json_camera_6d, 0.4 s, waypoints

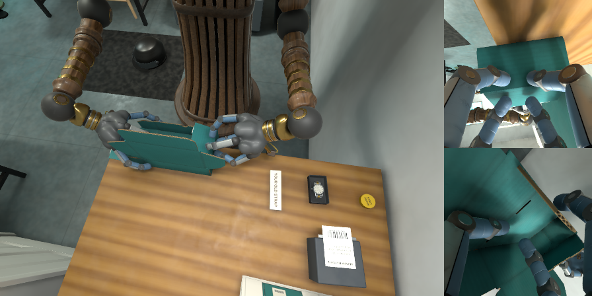R -241 -14 768, 76 36 54, 63 -19 -75, 26, tips 0 -31 175, 81 0 180, 0 15 179, -79 1 178. L -20 -15 709, -80 17 57, 27 96 10, 40, tips 0 32 178, 30 0 177, 0 -28 175, -31 0 178. Base. Camera 1531, -4 -39 -92
{"right": {"position": [-0.241, -0.014, 0.768], "rotation": [0.166, -0.913, 0.373, 0.627, -0.194, -0.754], "gripper": 0.026, "thumb": [0.000, -0.031, 0.175], "index": [0.081, 0.000, 0.180], "middle": [0.000, 0.015, 0.179], "ring": [-0.079, 0.001, 0.178]}, "left": {"position": [-0.020, -0.015, 0.709], "rotation": [0.531, -0.240, 0.813, 0.273, 0.956, 0.104], "gripper": 0.040, "thumb": [0.000, 0.032, 0.178], "index": [0.030, 0.000, 0.177], "middle": [0.000, -0.028, 0.175], "ring": [-0.031, 0.000, 0.178]}, "base": [0.000, 0.000, 0.000]}

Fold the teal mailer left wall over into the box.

{"right": {"position": [-0.238, -0.011, 0.775], "rotation": [0.166, -0.914, 0.370, 0.618, -0.196, -0.761], "gripper": 0.052, "thumb": [0.000, -0.057, 0.183], "index": [0.075, 0.001, 0.181], "middle": [0.000, 0.015, 0.179], "ring": [-0.073, 0.002, 0.178]}, "left": {"position": [-0.023, -0.014, 0.713], "rotation": [0.532, -0.242, 0.811, 0.280, 0.955, 0.102], "gripper": 0.053, "thumb": [0.000, 0.035, 0.179], "index": [0.037, 0.000, 0.180], "middle": [0.000, -0.041, 0.182], "ring": [-0.035, 0.000, 0.179]}, "base": [0.000, 0.000, 0.001]}
